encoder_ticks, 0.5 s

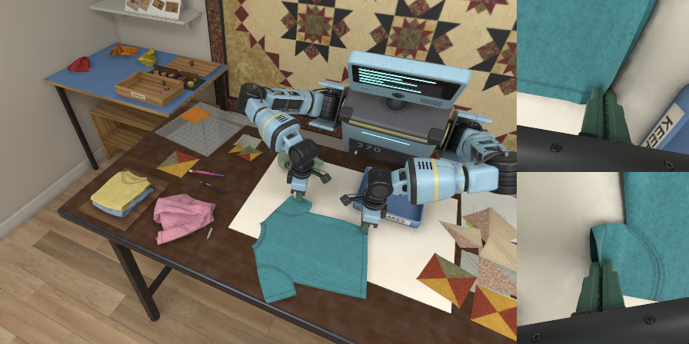R joints 144 45 -108 115 -76 82 -37, 464 -201 30, 0 0 -100, 97 22 0, 3. L joints 144 16 -110 99 -69 74 -2, 479 35 19, -1 -1 -100, -97 -23 1, 3. Torso joints 349. Base. Camera 1242 58 900, -65 -35 -68, -46 89 -1
3691,2563,815,3351,1187,2981,1625,3,3692,2235,791,3174,1266,2887,2031,3,349,0,0,2048

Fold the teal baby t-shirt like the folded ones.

3726,2542,823,3304,1231,3008,1595,0,3698,2237,799,3167,1275,2899,2023,0,349,0,0,2048
